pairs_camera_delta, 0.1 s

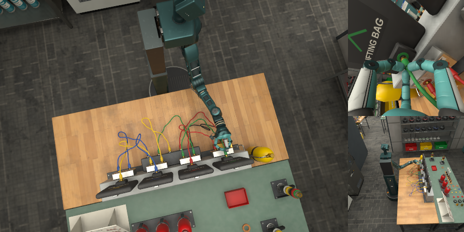R 318 216 1202, 20 96 19, -7 -18 98, 9, tips 0 -13 136, 11 7 136, -11 6 136. Base. Camera 1482, 0 -14 -99

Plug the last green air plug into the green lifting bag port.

position x=+0 y=+0 z=+0 grip=-9 thumb thumb_x=+0 thumb_y=+4 thumb_z=+0 index index_x=-4 index_y=-2 index_z=+0 middle middle_x=+4 middle_y=-2 middle_z=+0 | base forward=+0 left=+0 turn_left=+0.0
